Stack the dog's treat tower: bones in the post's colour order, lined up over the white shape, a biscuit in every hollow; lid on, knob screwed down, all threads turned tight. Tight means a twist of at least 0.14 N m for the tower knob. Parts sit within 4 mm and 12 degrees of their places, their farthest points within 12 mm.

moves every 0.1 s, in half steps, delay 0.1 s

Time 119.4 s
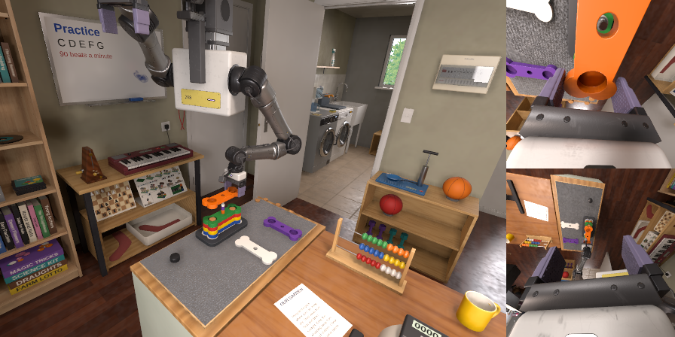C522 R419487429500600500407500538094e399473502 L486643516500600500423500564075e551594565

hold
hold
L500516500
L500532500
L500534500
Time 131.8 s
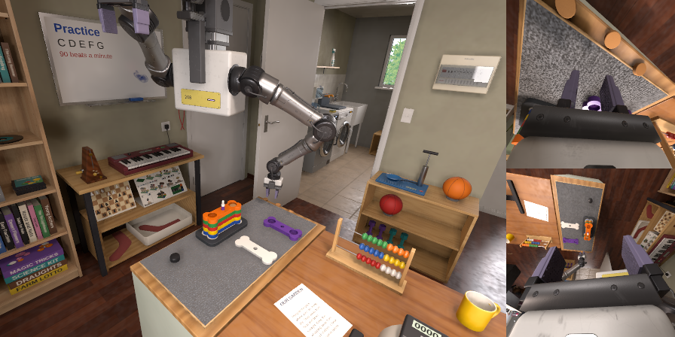C522 R419487429500600500407500538094e399473502 L537670561500600500593500464037e583563532

L545536541500532500500
L543544541501526498500
L531542529501516498500
L517534515
L505520504500502500500
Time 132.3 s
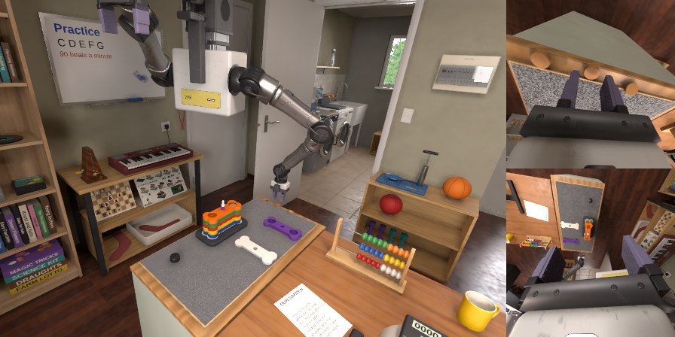C522 R419487429500600500407500538094e399473502 L547679569500600500584500446037e581566536

hold
hold
hold
L501516498
L501532496
L499534498
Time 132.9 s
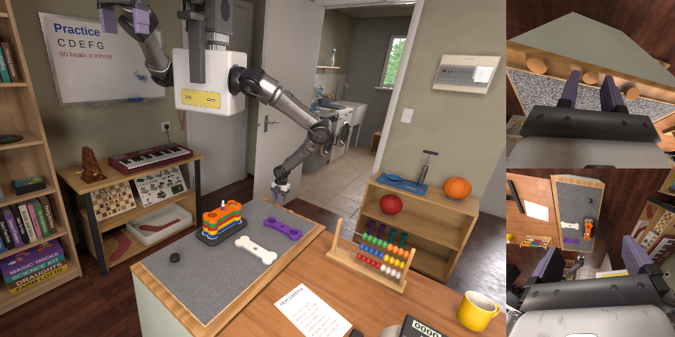C522 R419487429500600500407500538094e399473502 L547683569500600500584500446037e579570538

L501522498
L501512498
hold
L500500500
L500498500500500500491
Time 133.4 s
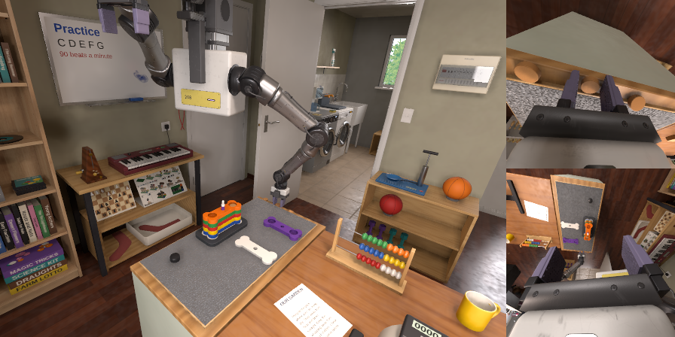C522 R419487429500600500407500538094e399473502 L547687569500600500584500446037e578572538

hold
L502500501
hold
hold
hold
hold
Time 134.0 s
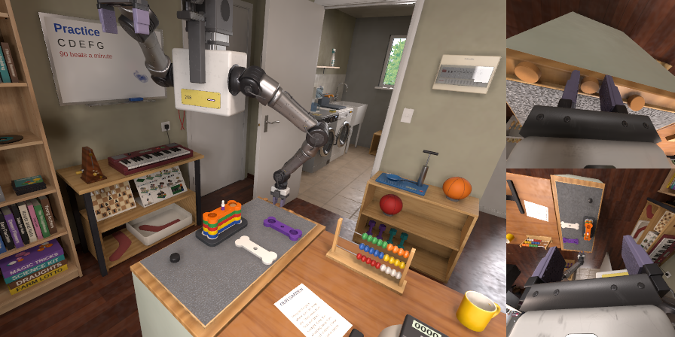C522 R419487429500600500407500538094e399473502 L547687569500600500584500446030e578572538

hold
L498498499
L497482497
L492462492
L476446475500496500500
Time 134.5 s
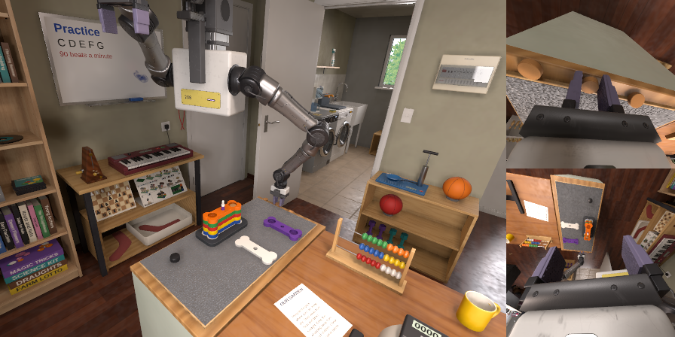C522 R419487429500600500407500538094e399473502 L546685569500600500584500446028e579571538

L454440456500490500500
L437440441500480500500
L433444436500472500500
L428450430499468502500
L427454428499466502500
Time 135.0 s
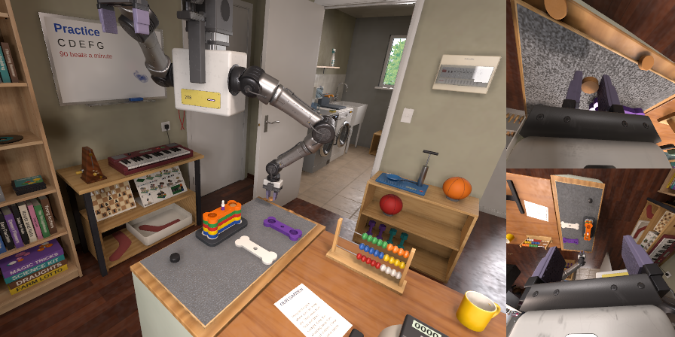C522 R419487429500600500407500538094e399473502 L531668554500600500593500463028e582564528

L427454428500464500500
L426456430500464500500
L426456430500464500500e489516489
L424456429499462502500
L426456430500464500500
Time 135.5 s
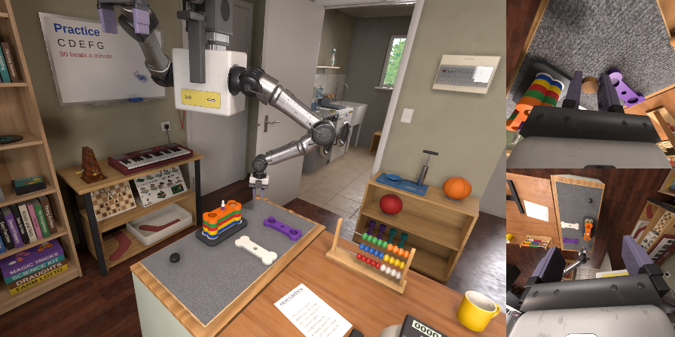C522 R419487429500600500407500538094e399473502 L513658537500600500600500492028e580566524

L427458428500464500500
L425458427500464500500
L427458428500464500500
L425460427500464500500
L425462427500464500500
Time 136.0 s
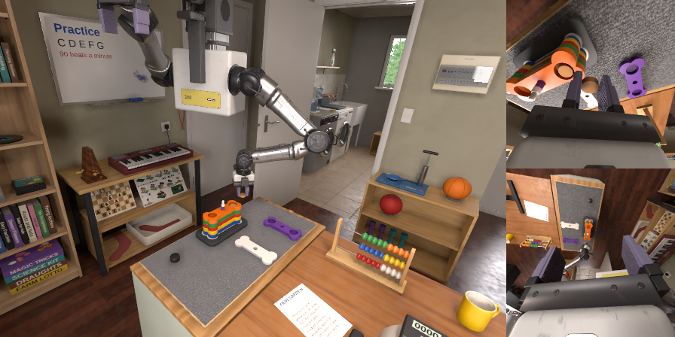C522 R419487429500600500407500538094e399473502 L493646519500600500597500525028e573576520

L423466427499464502500
L423472425498464499500e428564484
L423484425498464499500e419564484
L424496429500466500500e416558481
L436520439500472500500
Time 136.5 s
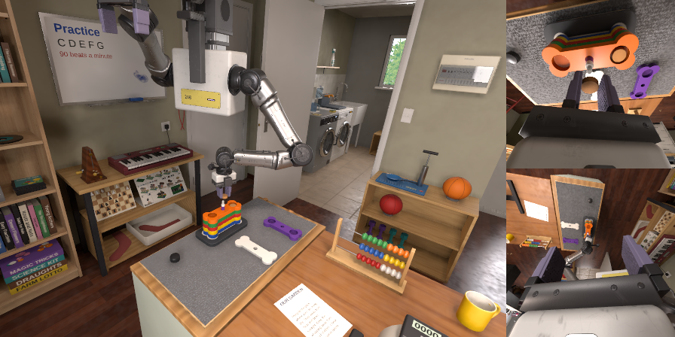C522 R419487429500600500407500538094e399473502 L471640498500600500582500557028e551595514

L449546451500478500500
L467566468500484500500
L483572481498490501500
L493560494
L500542500
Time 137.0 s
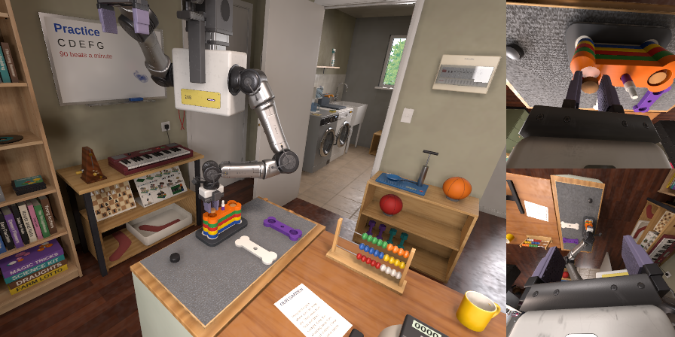C522 R419487429500600500407500538094e399473502 L462655490500600500574500567028e540601514

L500520500500500500500
L500506500
hold
hold
L500500500500500500509
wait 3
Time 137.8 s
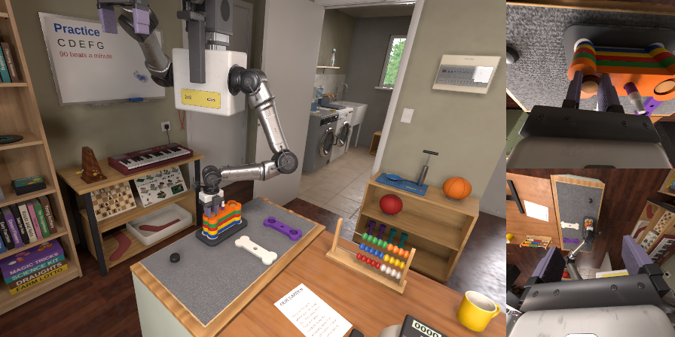C522 R419487429500600500407500538094e399473502 L462657490500600500574500567028e540601515

hold
hold
hold
hold
L500494500503500503463
L499488502507500506500
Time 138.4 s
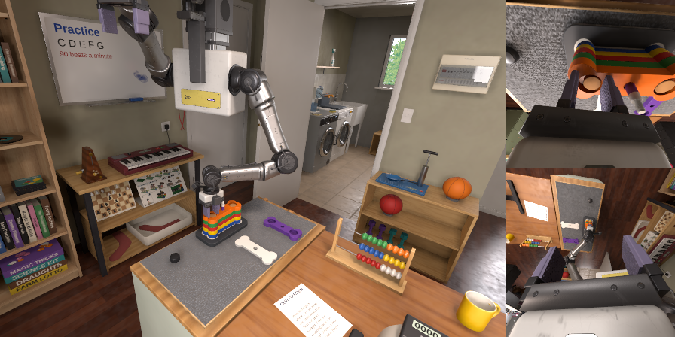C522 R419487429500600500407500538094e399473502 L462657490500600500574500567037e540601515

L499488502509500511500
L497492503515500514500
L498494506520500518500
L498494506521500520500
L500498508518500517500
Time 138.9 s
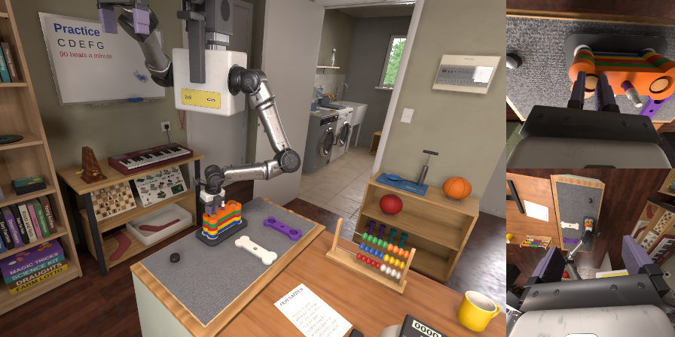C522 R419487429500600500407500538094e399473502 L462655491488598513574500567010e544599514

L500502506515500513500
L501508504509500507500
L500512500
L499512502
L498508501
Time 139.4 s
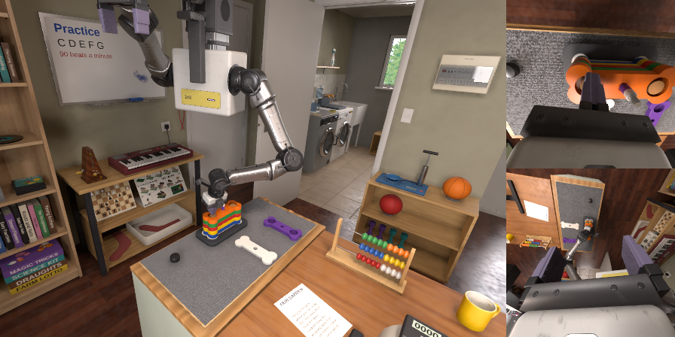C522 R419487429500600500407500538094e399473502 L462656492480596522574500568000e545598515

L500504500
hold
L499502498
L496502499e495506505
L494500498e493506504
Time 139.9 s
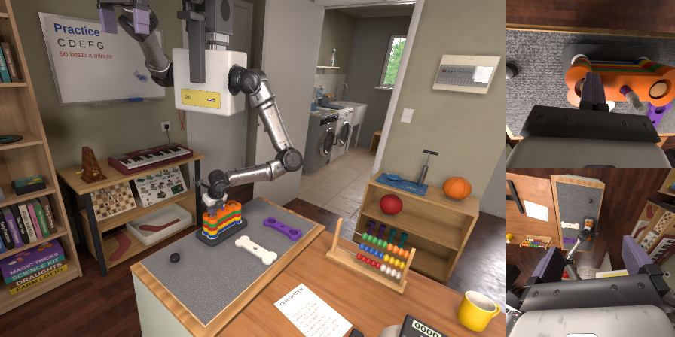C522 R419487429500600500407500538094e399473502 L462657492480596522574500568000e545598515

L494500498
hold
L498500499
L499494502
L500486500500500500537
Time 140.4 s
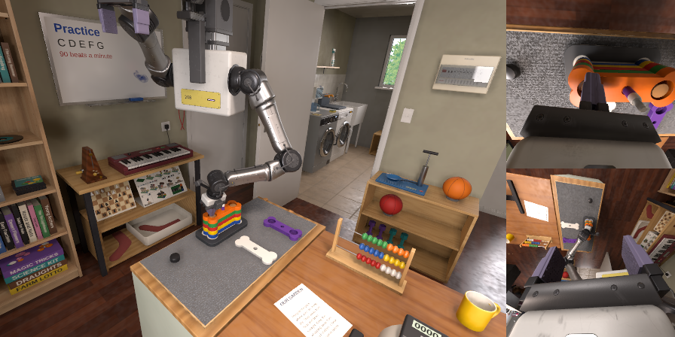C522 R419487429500600500407500538094e399473502 L461657492480596522574500568000e543599515

L503488497495500495500
L504494495489500489500
L503498497481500484500
L505498495480500482500
L505500495480500482500
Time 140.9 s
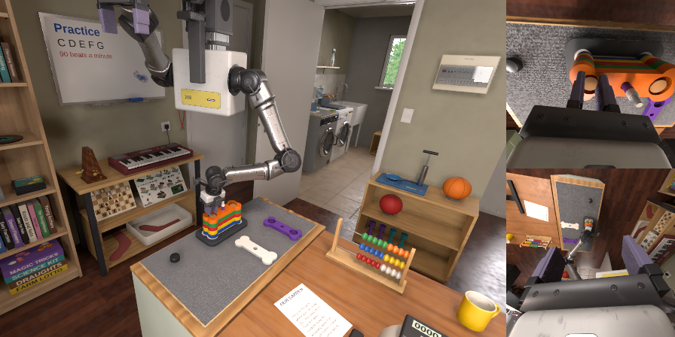C522 R419487429500600500407500538094e399473502 L461655491488599512574500567025e543599514

L504502495482500483500
L502506499487500488500
L502506499492500492500
L502504499
hold
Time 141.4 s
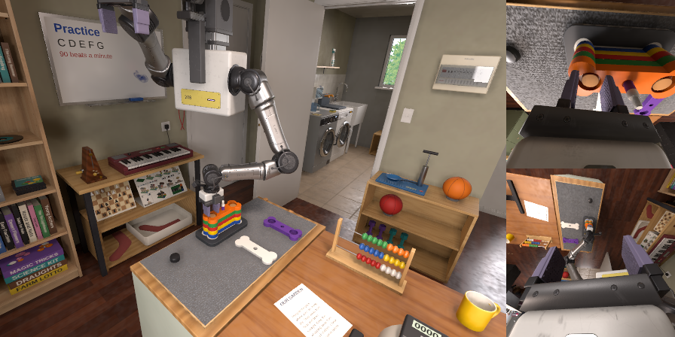C522 R419487429500600500407500538094e399473502 L462656490500600500574500567037e540601514

hold
hold
L505484495
L516470488
L538474469
L557490451500498500540
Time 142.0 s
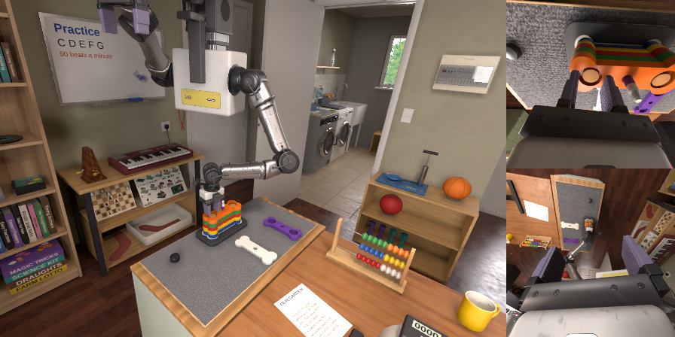C522 R419487429500600500407500538094e399473502 L465652488500600500574500567037e543598512

L573506446500496500540e550466491
L582516452500496500540
L593526472500496500540
L606528486500496500540
L609530503500496500540
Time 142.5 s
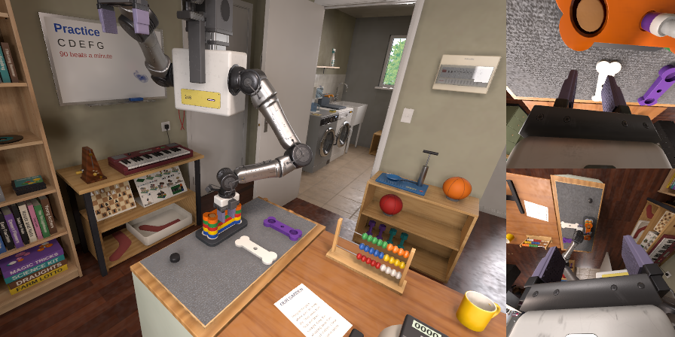C522 R419487429500600500407500538094e399473502 L485655477500600500572500570051e559587512

L608530515500496500532
L608532524500496500500
L606530529500494500500
L605530531e549446526
L604530535500496500500
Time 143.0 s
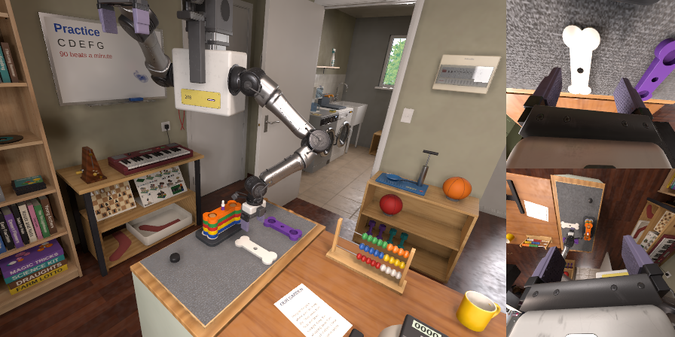C522 R419487429500600500407500538094e399473502 L514663482499600500568500573087e575572517

L604530535500494500500
L602530535
L604530535500496500500
L602530535500496500500
L597528531501496498500
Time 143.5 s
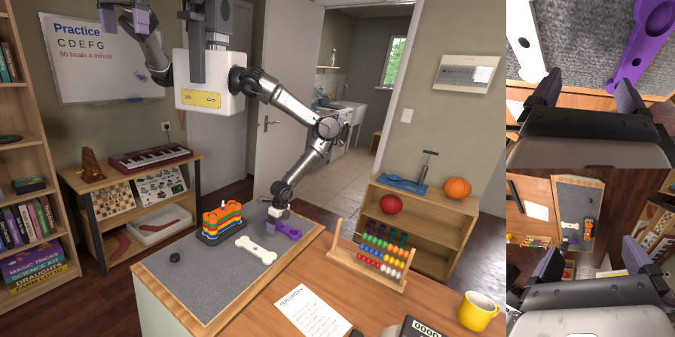C522 R419487429500600500407500538094e399473502 L542671490499600500566500576087e583560520

L586524528
L566518523
L545512517
L521506508
L506502502
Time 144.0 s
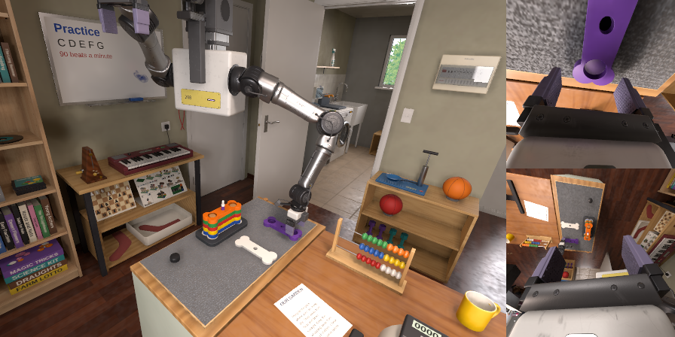C522 R419487429500600500407500538094e399473502 L559676496500600500565500576087e585556521

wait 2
L500500500
hold
L500510500
L500526500
L498536501
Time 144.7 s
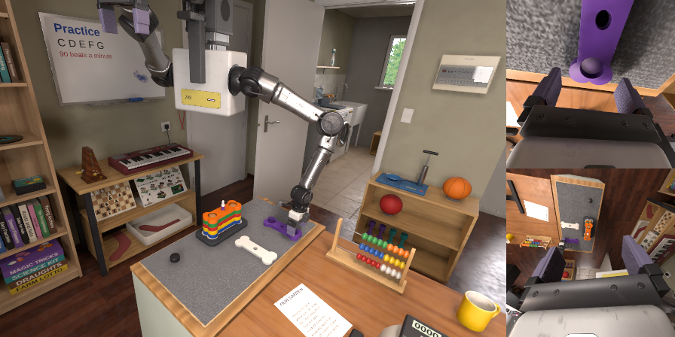C522 R419487429500600500407500538094e399473502 L560678496500600500565500576087e584557521

L498536501498498499500
L500530500
L502522501500500500500
L501512498
hold
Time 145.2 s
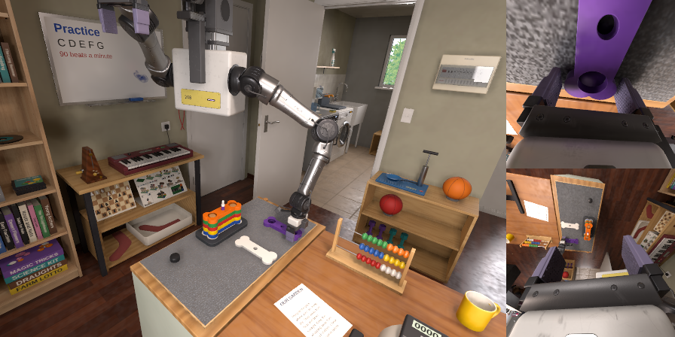C522 R419487429500600500407500538094e399473502 L560686496500600500564500577087e581565523

hold
L502500501500500500477
hold
hold
hold
hold
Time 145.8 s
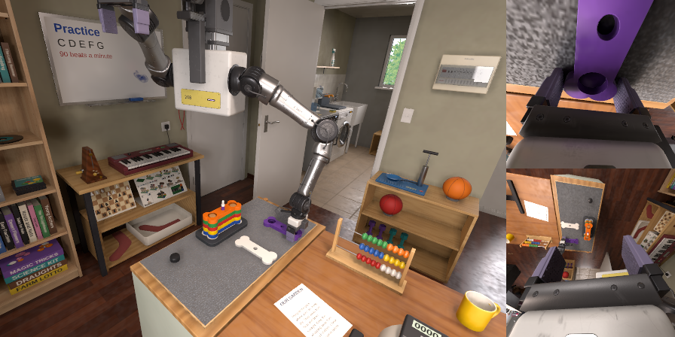C522 R419487429500600500407500538094e399473502 L560686496500600500564500577077e581565523

hold
L500496500
L496480499
L490460499
L470440496500506500500e520456495
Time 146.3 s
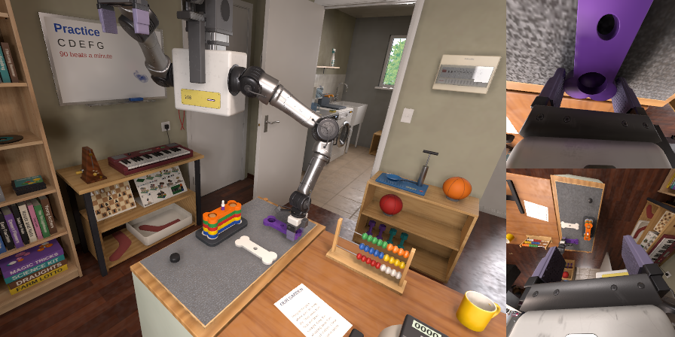C522 R419487429500600500407500538094e399473502 L559683496500600500564500577075e581564523

L448430494500514500500
L431432493499524502500
L429440493499534502500
L431450493502538501500
L432454491502538501500
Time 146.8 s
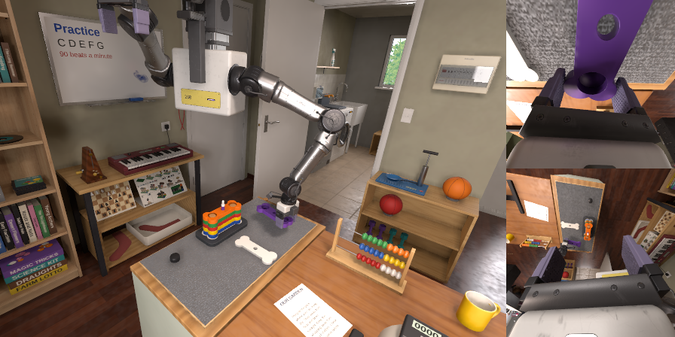C522 R419487429500600500407500538094e399473502 L545666495500600499578500562075e585554519

L432458491500538500500
L431458493500540500500
L429460493500540500500
L429462493502538501500
L429464493502538501500
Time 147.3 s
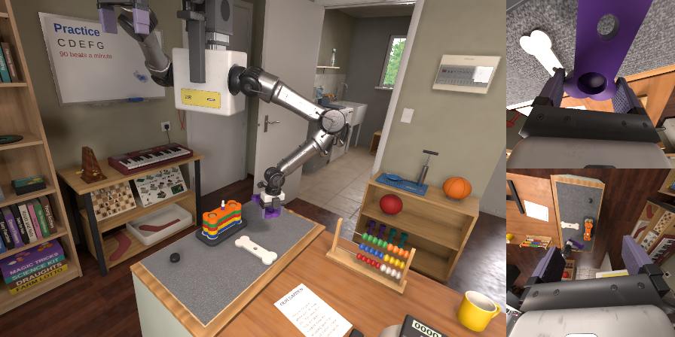C522 R419487429500600500407500538094e399473502 L526655493500600499595500531075e584554514

L429464493500538500500
L427466492499538502500
L427468492499538502500e475544493
L425470492500538500500
L425472492500538500500
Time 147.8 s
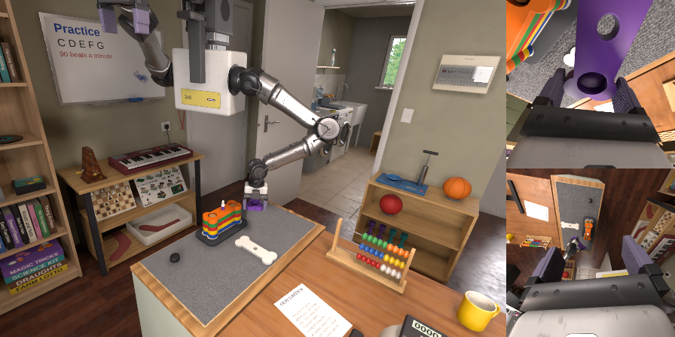C522 R419487429500600500407500538094e399473502 L507646491500600499600500496075e579562511

L422476491502538501500
L422480491502538501500
L421484493500538500500
L422488491500538500500
L420492490500538500500
